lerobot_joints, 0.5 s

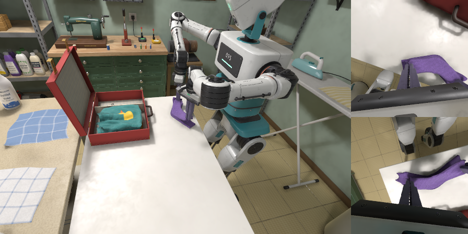R joints 109 47 -122 134 87 -68 -71, 311 -180 58, 0 0 -100, 41 91 0, 3. L joints 95 14 -104 118 -92 76 133, 305 10 57, 0 0 -100, 48 -87 0, 4. Torso joints 343. Base. Camera 618 729 681, -24 -74 -63, -96 26 7
{"right_j1.pos": 108.5, "right_j2.pos": 46.5, "right_j3.pos": -122.0, "right_j4.pos": 134.3, "right_j5.pos": 86.6, "right_j6.pos": -68.3, "right_j7.pos": -71.0, "right_grip.pos": 2, "left_j1.pos": 94.6, "left_j2.pos": 14.1, "left_j3.pos": -104.3, "left_j4.pos": 118.0, "left_j5.pos": -92.0, "left_j6.pos": 76.3, "left_j7.pos": 132.6, "left_grip.pos": 3, "t1.pos": 343.3, "forward.pos": 0.0, "left.pos": 0.0, "turn_left.pos": 0.0}

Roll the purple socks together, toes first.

{"right_j1.pos": 105.1, "right_j2.pos": 46.0, "right_j3.pos": -124.0, "right_j4.pos": 134.9, "right_j5.pos": 81.3, "right_j6.pos": -66.5, "right_j7.pos": -68.3, "right_grip.pos": 0, "left_j1.pos": 92.2, "left_j2.pos": 13.3, "left_j3.pos": -106.7, "left_j4.pos": 118.5, "left_j5.pos": -95.8, "left_j6.pos": 74.7, "left_j7.pos": 134.6, "left_grip.pos": 0, "t1.pos": 343.3, "forward.pos": 0.0, "left.pos": 0.0, "turn_left.pos": 0.0}
